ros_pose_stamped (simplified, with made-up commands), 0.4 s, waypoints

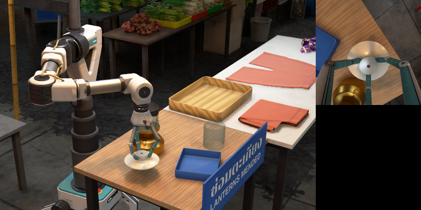R 516 -348 97, -1 0 -100, -97 -25 1, 47, tips 0 -30 198, 26 15 199, -26 15 199. Base. Camera 1296 -1847 1092, -39 82 -42, 90 43 0
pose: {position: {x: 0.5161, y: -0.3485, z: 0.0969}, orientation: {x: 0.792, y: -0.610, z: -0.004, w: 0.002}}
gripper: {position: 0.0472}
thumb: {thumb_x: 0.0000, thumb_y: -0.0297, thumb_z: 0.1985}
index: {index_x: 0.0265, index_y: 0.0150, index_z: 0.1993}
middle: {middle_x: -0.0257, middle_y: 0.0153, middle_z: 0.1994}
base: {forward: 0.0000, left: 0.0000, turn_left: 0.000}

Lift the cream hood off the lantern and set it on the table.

pose: {position: {x: 0.5160, y: -0.3505, z: 0.0313}, orientation: {x: 0.764, y: -0.645, z: -0.002, w: 0.002}}
gripper: {position: 0.0327}
thumb: {thumb_x: 0.0000, thumb_y: -0.0123, thumb_z: 0.1941}
index: {index_x: 0.0025, index_y: 0.0021, index_z: 0.1912}
middle: {middle_x: -0.0021, middle_y: 0.0013, middle_z: 0.1917}
base: {forward: 0.0000, left: -0.0001, turn_left: 0.000}
